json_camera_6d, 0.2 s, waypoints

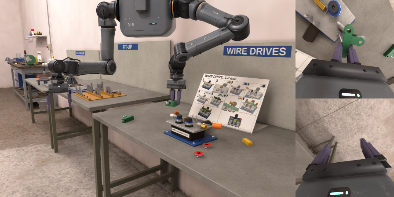R -469 40 1287, 1 99 17, -92 8 -40, 94. L 149 20 1293, -4 99 11, -92 -8 37, 20. Base. Camera 442, -1 -98 -21
{"right": {"position": [-0.469, 0.040, 1.287], "rotation": [0.402, 0.155, -0.902, -0.915, 0.075, -0.395], "gripper": 0.094}, "left": {"position": [0.149, 0.020, 1.293], "rotation": [-0.378, 0.091, -0.921, -0.925, -0.079, 0.372], "gripper": 0.020}, "base": [0.000, 0.000, 0.000]}

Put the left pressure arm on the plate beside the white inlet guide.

{"right": {"position": [-0.469, 0.040, 1.287], "rotation": [0.402, 0.155, -0.902, -0.915, 0.075, -0.395], "gripper": 0.094}, "left": {"position": [0.161, 0.022, 1.283], "rotation": [-0.143, 0.109, -0.984, -0.989, -0.045, 0.138], "gripper": 0.000}, "base": [0.000, 0.000, 0.000]}
